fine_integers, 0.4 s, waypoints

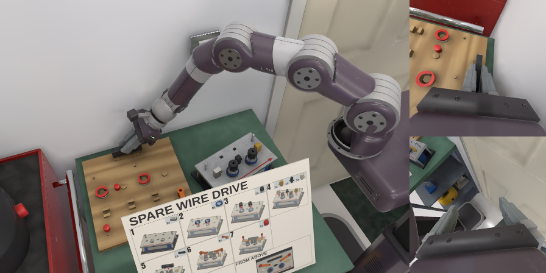R 271 -233 188, 32 59 -74, 82 -56 -9, 94. L 387 702 60, 4 74 -67, 100 0 6, 13. Base. Camera -292 706 884, 59 -23 -77, -36 -93 0
27148,-23341,18819,-23241,-11757,-8238,9400,38667,70205,5960,-17211,-17726,-8259,1340,0,0,0

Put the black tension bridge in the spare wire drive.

27113,-23369,18833,-23233,-11756,-8254,9400,37312,67399,11080,-16867,-17897,-8068,1,-6,-3,-4
